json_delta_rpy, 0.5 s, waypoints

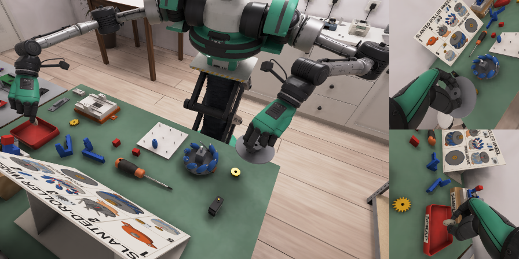R 651 -452 900, 29 -24 -93, 65 76 1, 5, tips 16 33 124, 16 60 125, 6 45 62, -10 43 56, -22 42 51. L 488 265 970, 0 0 -100, -90 44 0, 26, tips 15 -26 124, 24 -66 125, 6 -68 125, -11 -43 56, -22 -42 51. Base. Camera 935 265 1408, -66 -28 -69, -42 91 4

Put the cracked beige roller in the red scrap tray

{"right": {"position": {"x": 0.4, "y": 0.4, "z": -23.4}, "rotation": {"roll": -0.2, "pitch": -0.2, "yaw": -0.1}, "grip": 0.00, "thumb": {"thumb_x": 1.7, "thumb_y": 11.9, "thumb_z": -3.4}, "index": {"index_x": 1.6, "index_y": -11.9, "index_z": -4.0}, "middle": {"middle_x": 0.0, "middle_y": 0.0, "middle_z": -0.1}, "ring": {"ring_x": -0.1, "ring_y": 0.2, "ring_z": -0.1}, "little": {"little_x": 0.4, "little_y": 0.0, "little_z": -0.1}}, "left": {"position": {"x": -0.2, "y": 0.3, "z": 0.2}, "grip": 0.12, "thumb": {"thumb_x": 1.2, "thumb_y": -18.3, "thumb_z": -5.1}, "index": {"index_x": -0.9, "index_y": 9.1, "index_z": -2.1}, "middle": {"middle_x": -0.3, "middle_y": 9.1, "middle_z": -3.2}, "ring": {"ring_x": 0.2, "ring_y": 0.1, "ring_z": 0.0}, "little": {"little_x": 0.6, "little_y": 0.7, "little_z": 0.3}}}
